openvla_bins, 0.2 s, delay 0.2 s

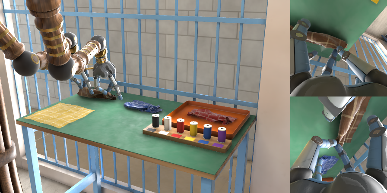R -202 -33 1848, 14 85 50, 78 -41 48, 0, tips 0 -22 175, 116 0 177, 0 -4 172, -115 0 177. L -367 -62 1927, 14 86 50, -78 40 -48, 0, tips 0 4 181, 116 0 177, 0 -14 183, -116 0 177. Base. Camera 618, -2 -94 -33

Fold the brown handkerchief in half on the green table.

125 135 124 125 127 130 0 128 128 128 128 128 128 128 128 128 128 128 128 125 135 124 123 127 131 0 128 128 128 128 128 128 128 128 128 128 128 128 128 128 128
